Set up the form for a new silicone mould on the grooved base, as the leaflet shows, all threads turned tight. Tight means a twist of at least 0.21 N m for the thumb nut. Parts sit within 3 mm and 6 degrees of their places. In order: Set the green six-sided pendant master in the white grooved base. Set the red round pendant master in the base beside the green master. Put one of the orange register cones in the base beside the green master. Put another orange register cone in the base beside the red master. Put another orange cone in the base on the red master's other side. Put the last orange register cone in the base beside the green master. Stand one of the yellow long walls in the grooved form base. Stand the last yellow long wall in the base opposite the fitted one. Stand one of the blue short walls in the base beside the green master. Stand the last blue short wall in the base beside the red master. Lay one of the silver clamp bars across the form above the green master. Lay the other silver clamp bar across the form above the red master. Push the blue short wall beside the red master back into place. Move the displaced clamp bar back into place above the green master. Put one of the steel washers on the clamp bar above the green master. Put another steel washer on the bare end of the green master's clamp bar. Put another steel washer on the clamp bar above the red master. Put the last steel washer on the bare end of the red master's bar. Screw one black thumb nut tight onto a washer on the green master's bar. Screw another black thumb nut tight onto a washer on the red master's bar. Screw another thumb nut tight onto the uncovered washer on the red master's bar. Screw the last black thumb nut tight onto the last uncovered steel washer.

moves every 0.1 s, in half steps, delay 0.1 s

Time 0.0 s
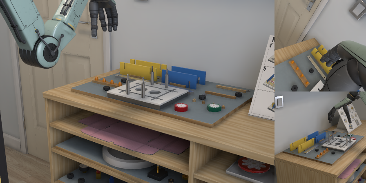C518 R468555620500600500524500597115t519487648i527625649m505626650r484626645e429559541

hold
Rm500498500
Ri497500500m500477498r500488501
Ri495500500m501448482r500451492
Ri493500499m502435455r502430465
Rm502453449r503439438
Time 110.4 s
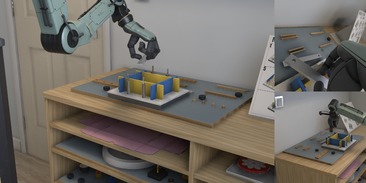C518 R513587624500600500596500473007t523537629i524573631m508554576r486552567e443551554

R550502409496560501500
R539514429497548501500
R528524452498532499500
R514522475496516499500
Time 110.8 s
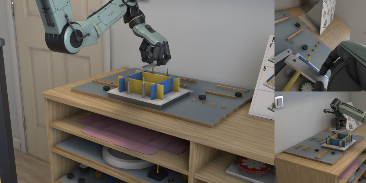C518 R521590608499600499581501441007t523537629i524573631m508554576r486552567e447551553

R505512491
hold
R500502500
hold
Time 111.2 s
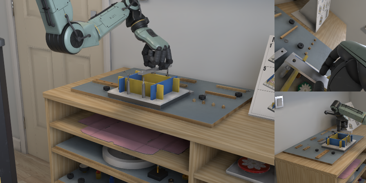C518 R522592607499600498580500440007t523537629i524573631m508554576r486552567e447551553

hold
R503504499503500499500
R504508499503498497500
R503510499
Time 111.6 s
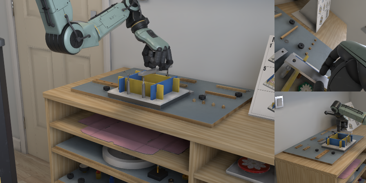C518 R522593606500600499580499440007t523537629i524573631m508554576r486552567e447551552

R501510498
R500512500
R500516500
R500520500
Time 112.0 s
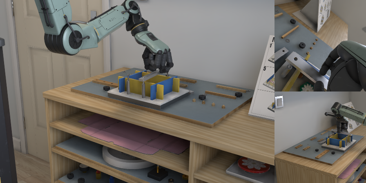C518 R522596606500600499580499440007t523537629i524573631m508554576r486552567e446551552

R500522500
R500524500
R500528500499500502500
R499524502
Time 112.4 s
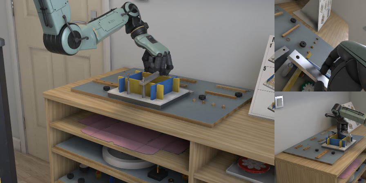C518 R522599606501600500580500440007t523537627i524572630m508554576r486552567e446552551

hold
hold
hold
hold
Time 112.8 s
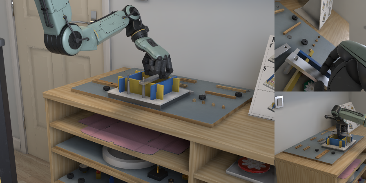C518 R522600606500600500580500440007t523537628i524572630m508554576r486552567e446552551

hold
hold
R499500502
hold
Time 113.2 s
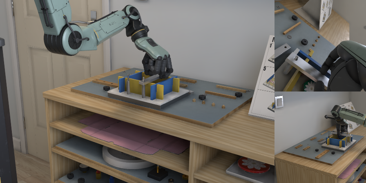C518 R522600607500600499580500440007t523537628i524572630m508554576r486552567e446552551

R498498499
R499500497
R501500498
R503500499
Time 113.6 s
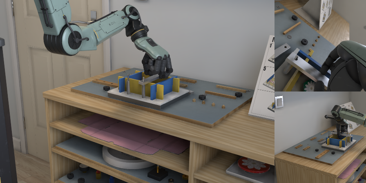C518 R522600606500600500580500440007t523537628i524572630m508554576r486552567e446552551

hold
hold
R500500500
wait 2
R500486500
R500474500
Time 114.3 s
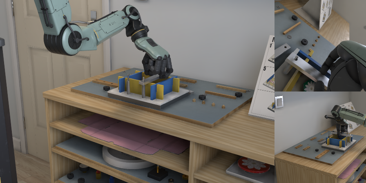C518 R522600606500600499580500440007t523537628i524572630m508554576r486552567e446552551

R500468500
R500468500
R500474500
R500486500
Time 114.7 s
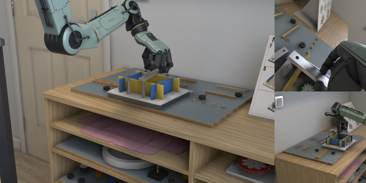C518 R522593607500600500580500440007t522537628i524572630m508554576r486552567e446551552

R500494500
hold
R500498500
hold
R500500500499500502500
